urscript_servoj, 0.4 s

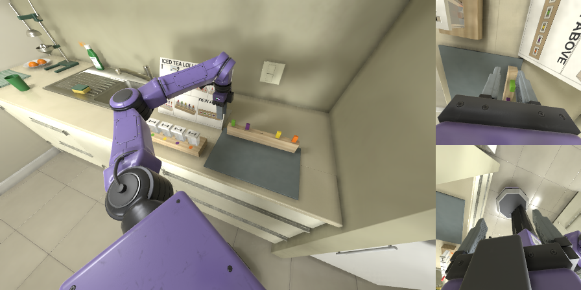R joints 150 63 74 120 79 140 -139, 328 -233 319, 0 0 -100, -57 -82 0, 94. L joints 106 74 84 93 52 123 90, 495 440 136, -1 0 -100, 92 40 -1, 32. Torso joints 751. Head 46 50. Camera 103 56 563, 44 47 -77, 72 -69 0
servoj([2.6203, 1.0983, 1.2908, 2.0877, 1.3725, 2.4501, -2.4255]) # right
rq_move(0) # right
servoj([1.8462, 1.2981, 1.4608, 1.6205, 0.9101, 2.1451, 1.5626]) # left
rq_move(168) # left
set_torso([0.751])
set_head([0.8091, 0.8720])

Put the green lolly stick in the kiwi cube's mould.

servoj([2.6193, 1.0990, 1.2924, 2.0900, 1.3745, 2.4490, -2.4224]) # right
servoj([1.7773, 1.1384, 1.5019, 1.5241, 0.9480, 2.0834, 1.6615]) # left
